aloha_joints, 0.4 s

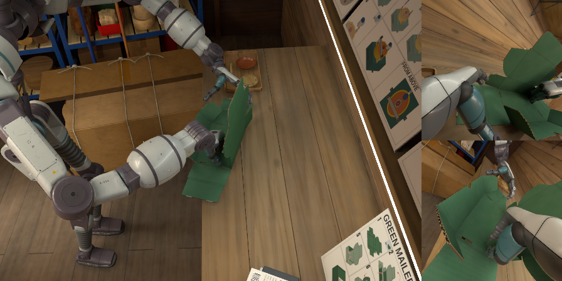R joints 58 38 -64 90 68 -51 -37, 711 -93 26, 22 -9 -97, 28 96 -2, 0, tips 19 39 152, 26 58 152, 9 56 73. L joints 77 50 -106 73 9 32 130, 719 205 45, -17 -85 -49, -98 20 -1, 119, tips 21 31 141, 30 -148 142, 6 -148 143. Torso joints 558. Base. Camera 826 -1172 1278, -9 68 -73, 100 8 -5
[1.341, 0.874, -1.851, 1.278, 0.151, 0.557, 2.266, 1.00, 0.021, 0.031, 0.141, 0.030, -0.148, 0.142, 0.006, -0.148, 0.143, 1.011, 0.665, -1.114, 1.571, 1.179, -0.893, -0.637, 0.00, 0.019, 0.039, 0.152, 0.026, 0.058, 0.152, 0.009, 0.056, 0.073, 0.558, 0.000, 0.000, 0.000]

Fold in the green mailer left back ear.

[1.367, 0.787, -1.859, 1.160, 0.149, 0.575, 2.314, 1.00, 0.021, 0.031, 0.141, 0.030, -0.148, 0.142, 0.006, -0.148, 0.142, 0.993, 0.658, -1.112, 1.528, 1.241, -0.873, -0.700, 0.00, 0.025, 0.072, 0.140, 0.031, 0.034, 0.138, 0.009, 0.056, 0.079, 0.556, 0.000, 0.000, 0.000]
